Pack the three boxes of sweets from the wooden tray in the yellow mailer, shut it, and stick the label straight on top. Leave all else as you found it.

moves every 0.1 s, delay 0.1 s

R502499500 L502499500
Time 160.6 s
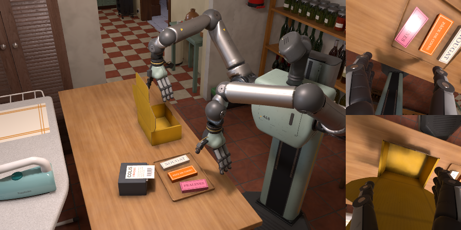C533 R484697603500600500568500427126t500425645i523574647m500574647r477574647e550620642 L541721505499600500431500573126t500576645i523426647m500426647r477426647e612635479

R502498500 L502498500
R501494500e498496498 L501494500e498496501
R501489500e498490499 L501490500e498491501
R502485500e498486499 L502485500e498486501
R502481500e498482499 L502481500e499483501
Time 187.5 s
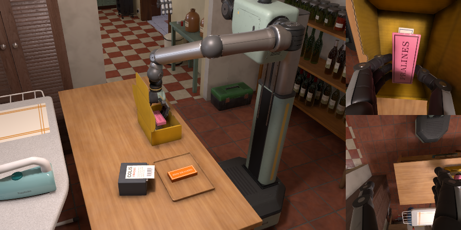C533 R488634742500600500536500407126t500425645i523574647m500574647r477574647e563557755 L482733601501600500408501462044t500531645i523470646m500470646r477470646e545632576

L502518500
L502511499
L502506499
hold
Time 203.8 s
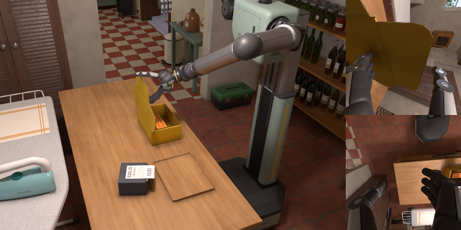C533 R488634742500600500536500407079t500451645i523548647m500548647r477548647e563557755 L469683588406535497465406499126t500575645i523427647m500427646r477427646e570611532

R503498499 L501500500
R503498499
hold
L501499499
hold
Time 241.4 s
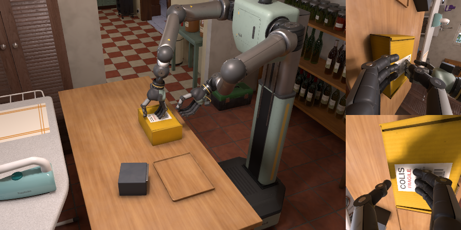C533 R477725596478597491590524537049t500464645i523528646m500531646r477532646e508621667 L513716590422553467452415480021t500520645i523482647m500482646r477482647e566638537

Ri500513501m500505501 L508494467e529485469
Ri500514502m500507502r500504502 L507494465e532483469
R502504501i500515502m500508502 L507493462e534481471
R502498501i500516502r500505502 L507493460e535483474
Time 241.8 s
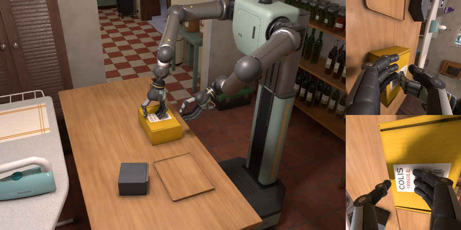C533 R477725596479597491590523537049t500464645i523529646m500531646r477531646e508621667 L516714575422553467452415480021t500520645i523482647m500482646r477482647e578629525

R495496499i500515501m500508501r500505501 L506493461e542496474
R485494495i500512501m500506501 L506492462e552507472
R478495492i500506501m500501500r500500499 L506493466e555512476
R478498491i500496500m500497499r500498499 L505494475e547512483
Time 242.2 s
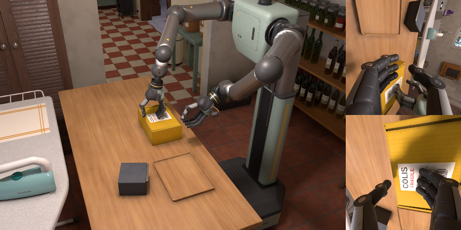C533 R474723594479597491590523537057t500464645i523543647m500538647r477536647e508621665 L518711560422553467451415479021t500520645i523482647m500482646r477482647e592628516

R485505495i500491499m500495499 L503497486e531509491
R496512500i500490499r500499500 L501498496e514505497
R501512503i500491500 Le503502500
R501511503i500492501
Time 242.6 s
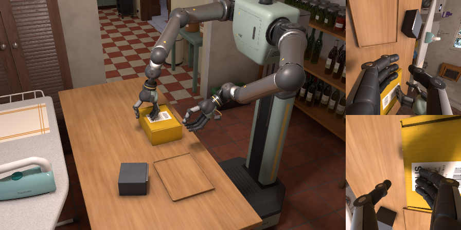C533 R468724592479597491590522537052t500464645i523538645m500534646r477534646e511624660 L519709552422553467451415479021t500520645i523482647m500482646r477482647e606631511

Ri500493502
Rm500502501
R499507502i500494502
R499503502i500493502m500503501r500503501 L500500501
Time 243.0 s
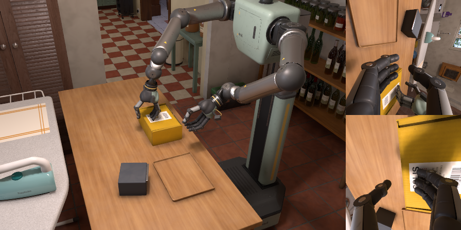C533 R468724592480598492591521536050t500464645i523536645m500532646r477532646e511624660 L519710552422553467451415480021t500520645i523482647m500482646r477482647e606631511

R506502505m500504501r500503501
R517503509i500495502r500503501
R527503513i500499502m500504501
R533503516i500502501m500506501
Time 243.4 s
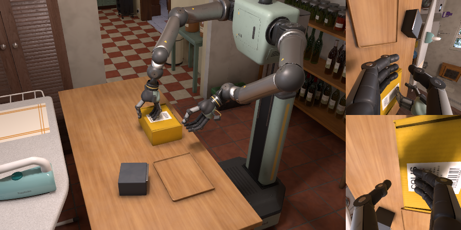C533 R471724593479597491590523536050t500464645i523528647m500531646r477532646e509623663 L519710552422553467451415479021t500520645i523482647m500482646r477482647e606631511

R534503516i500505501r500505501
R533503515i500506501m500506501
R524505511i500507501m500506501r500505500
R513509506i500508500m500506501r500505500
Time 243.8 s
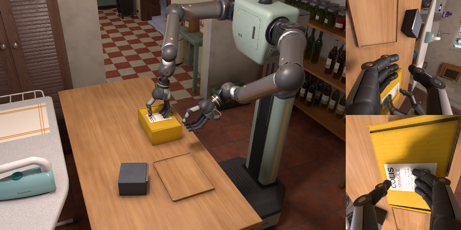C533 R484725598479597491590523537051t500464645i523527647m500533646r477533647e506621671 L519710552422553467451415479021t500520645i523482647m500482646r477482647e606631511

R506510504i500510500r500506500
Ri500512501
Ri500513501m500509502r500508501
Ri500513501m500510502
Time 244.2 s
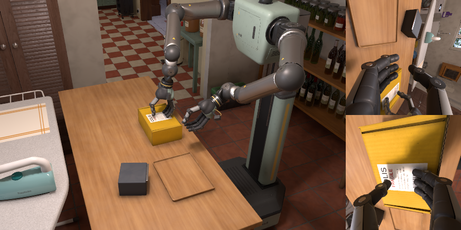C533 R486725599479597491590523537049t500464645i523528646m500531646r477532646e505621672 L519710552422553467451415479021t500520645i523482647m500482646r477482647e606631511

R504506503i500514501m500511502r500509501
R504501503i500514501
R503493505i500514502m500512502r500508502
R501483507
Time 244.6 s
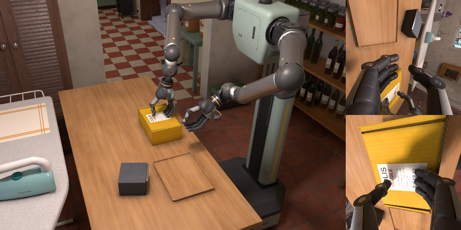C533 R487725599479597491590523537052t500464645i523534646m500533646r477536646e505621672 L519710552422553467451415479021t500520645i523482647m500482646r477482647e606631511

R498472514i500500501m500501500r500498500e497478513
R495464525i500493499m500494499r500494499e495473523
R491464535i500491499m500493499
R488470541i500493499m500494499
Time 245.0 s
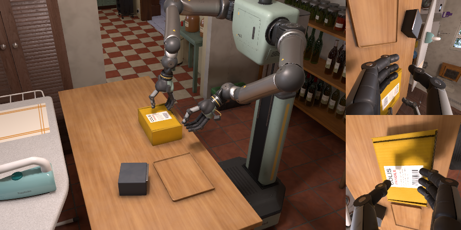C533 R486715605479597491590523537058t500464645i523541647m500540647r477538647e504612679 L519710552422553467451415479021t500520645i523482647m500482646r477482647e606631511

R484477546r500498500
R482485548
R480489550
R480490551
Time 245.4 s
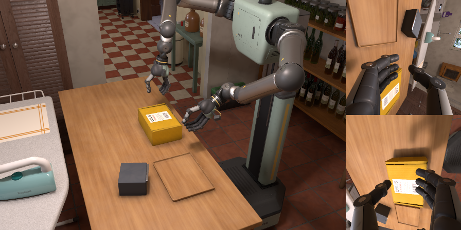C533 R479704624479597490590523537053t500464645i523535646m500534646r477534647e502606699 L519710552422553467451415480021t500520645i523482647m500482646r477482647e606631511

R483491544e503495536
R487494534e504494527
R493496520e502499513
R498499508e501500505
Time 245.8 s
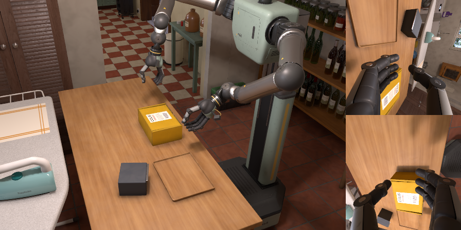C533 R472701643479597490590523537052t500464645i523535646m500534646r477534647e503603716 L519710552422553467451415480021t500520645i523482647m500482646r477482647e606631511

Re500500499
hold
hold
R501499501
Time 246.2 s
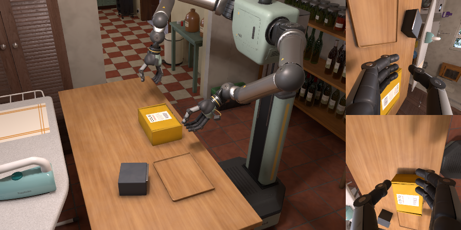C533 R471701645479597491590523537052t500464645i523535646m500534646r477534647e503603718 L519710552422553467451415479021t500520645i523482647m500482646r477482647e606631511

hold
R500498500 L503500502
R500498499
hold
hold
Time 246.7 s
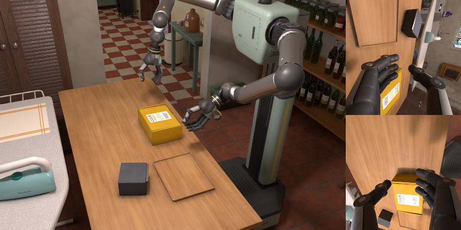C533 R471700644479597491590523537052t500464645i523535646m500534646r477534647e503603718 L519710552422553467451415480021t500520645i523482647m500482646r477482647e606631511

R501500501
hold
hold
hold
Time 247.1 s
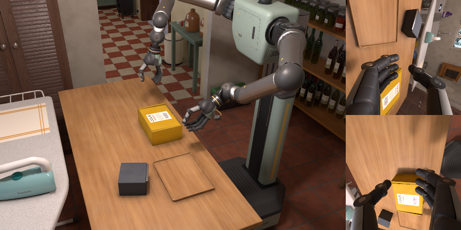C533 R471700644479597491590523537052t500464645i523535646m500534646r477534647e503603718 L519710552422553467451415480021t500520645i523482647m500482646r477482647e606631511

hold
hold
hold
hold
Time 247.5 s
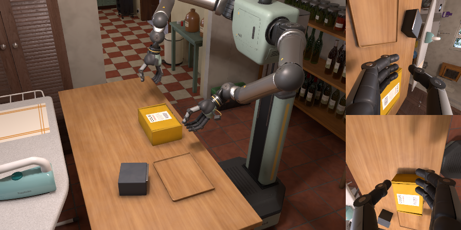C533 R471700644479597491590523537052t500464645i523535646m500534646r477534647e503603718 L519710552422553467451415480021t500520645i523482647m500482646r477482647e606631511

done
